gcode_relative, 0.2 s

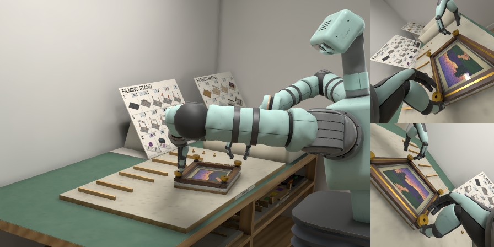R 484 -168 87, 0 -1 -100, 96 27 0, 33, tips 13 16 105, 20 62 105, 6 62 106. L 577 60 83, 0 1 -100, -51 86 1, 34, tips 12 -16 105, 20 -63 105, 5 -62 105. Base. Camera -227 1447 560, 49 -85 -20, -86 -50 4

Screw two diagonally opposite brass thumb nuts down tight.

T1 G91 G1 X0.0 Y0.0 Z0.0 A-0.3 B0.1 C10.4 S33.3
T2 G91 G1 X-2.9 Y-0.6 Z-0.8 A0.2 B0.0 C16.2 S33.4
